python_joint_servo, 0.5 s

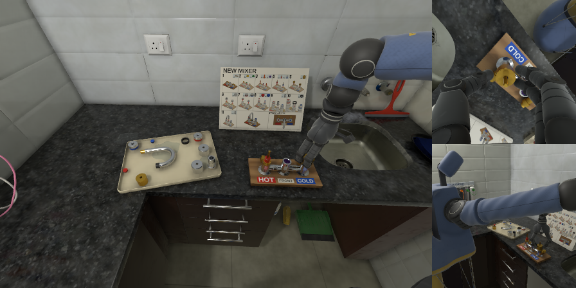R joints 130 64 -133 130 -75 9 27, 560 -408 101, 0 1 -100, -55 84 1, 42, tips 0 -33 176, 15 32 178, -15 32 178. Torso joints 659. Base. Head -6 44. Camera 137 -16 619, 71 -7 -70, -10 -99 -1
arm.servo_j([2.275, 1.116, -2.315, 2.261, -1.315, 0.164, 0.475])
arm.gripper.move(0.042)
arm.move_thumb(0.000, -0.033, 0.176)
arm.move_index(0.015, 0.032, 0.178)
arm.move_middle(-0.015, 0.032, 0.178)
torso.move(0.659)
base.move(0.000, 0.000, 0.000)
head.move(-0.102, 0.766)

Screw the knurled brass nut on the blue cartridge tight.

arm.servo_j([2.278, 1.102, -2.324, 2.261, -1.308, 0.161, -0.474])
torso.move(0.660)
head.move(-0.100, 0.766)
